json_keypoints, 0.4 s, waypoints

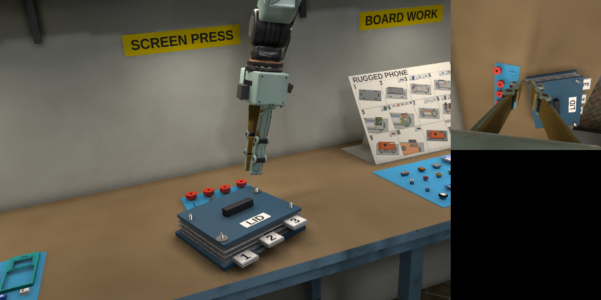R 85 -791 914, 18 -1 -98, 1 100 -1, 21. Base. Camera 442 106 1277, -29 -91 -31, -94 33 -9
{"arm": {"points": [63.6, -789.1, 1032.5, 84.9, -811.5, 914.8, 85.1, -770.1, 914.2]}, "base": [0.0, 0.0, 0.000]}

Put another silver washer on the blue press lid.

{"arm": {"points": [-7.0, -684.8, 1003.1, 66.3, -704.1, 908.1, 66.4, -665.6, 908.2]}}
